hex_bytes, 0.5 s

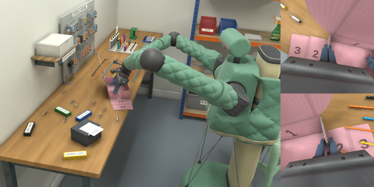R -140 971 1989, -61 78 -13, -22 0 98, 16. L -106 932 1782, -40 91 -9, -23 0 97, 2. Base. Camera 990, 3 46 89, 100 -6 0

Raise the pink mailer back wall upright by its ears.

7FE8037FB800800800D9B73F8048137F4B30804FFC800800800
